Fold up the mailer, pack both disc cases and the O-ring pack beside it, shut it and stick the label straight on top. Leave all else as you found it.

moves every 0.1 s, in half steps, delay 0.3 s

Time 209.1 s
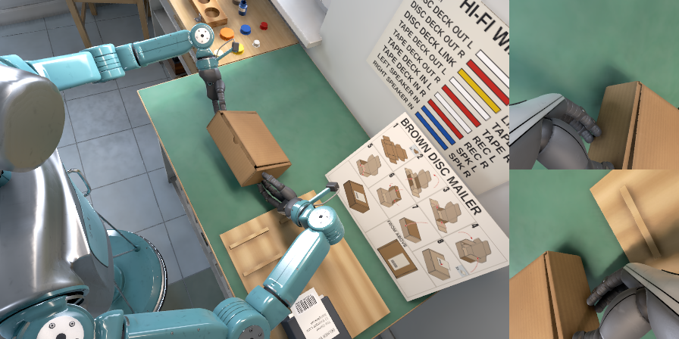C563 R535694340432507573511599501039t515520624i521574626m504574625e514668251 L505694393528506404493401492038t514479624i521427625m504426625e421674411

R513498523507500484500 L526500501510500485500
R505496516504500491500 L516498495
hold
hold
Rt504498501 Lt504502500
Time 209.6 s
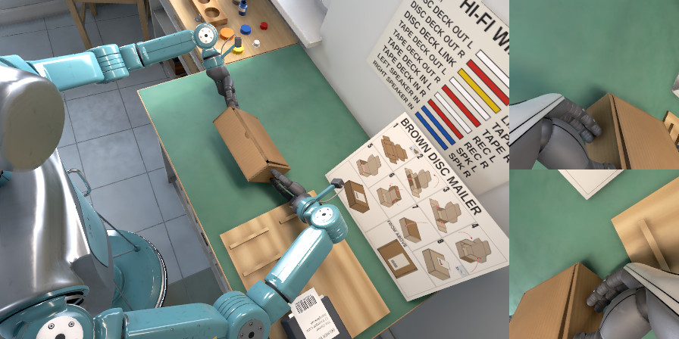C563 R542695344434511574528595511039t514519624i521573625m504574625e514667254 L512694397529510405475405482041t515482625i522426625m504426625e424673410

R493496511
R493496511 Lt504502500
Rt505497500
R493496511503498501500 L506498490499502498500t504502501
R492498514508496502500 L506500487493504495500
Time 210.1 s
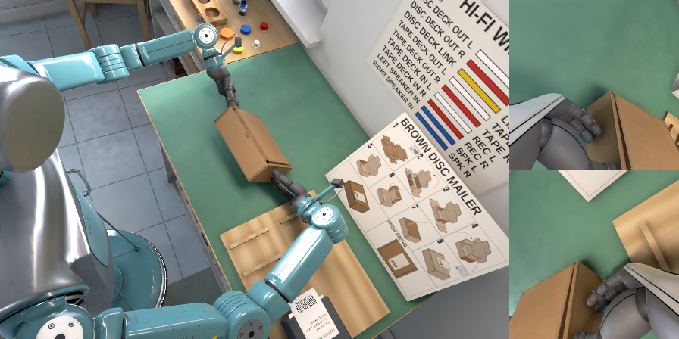C563 R542695344434511574528595512039t514520624i521573625m504574625e514667254 L512694397529510405475405482040t516481624i522426625m504426625e424673410

R492500514509496504500t505497501 L508500486493504495500i499500500
R490498515506496503500t502498501i500502501 L505498485495502496500t501500500
Rt499505500i501499501m500498500 L505496485
Rt499511498i500497500m500497499 Lt499499500i501499501
Rt499513498i500495500m500496499 Lt498499500
Rt499498500i501504501m500501500 Lt498498499
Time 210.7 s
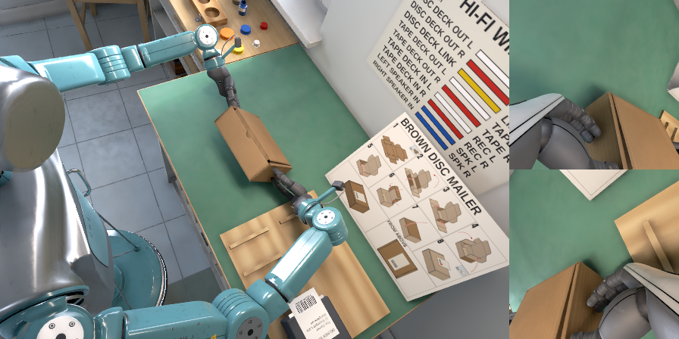C563 R542695345433506574526595516040t517517625i520571624m504574625e514668255 L512695397529506405473405485041t518482625i520427625m504426625e424674409

Ri501508502 Lt498498500i502500501
Ri502511502m500503501 Lt498499500i502500501
Ri502510502 Lt499500500
Li502502500
Ri502505502 L504496484496504498500
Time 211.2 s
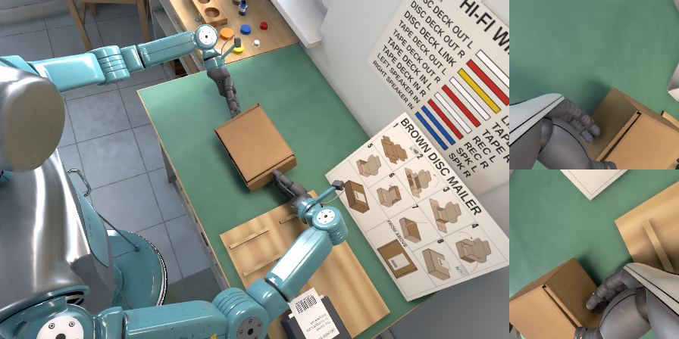C563 R542695345433507574527595515035t515522624i520570624m504573625e514668255 L512695397529507405473405485040t516480625i520425626m504426625e424674409

Ri502502501
Ri502499501
Ri501496500
Ri501494500
R486490512i501493500 L507494484499504498500
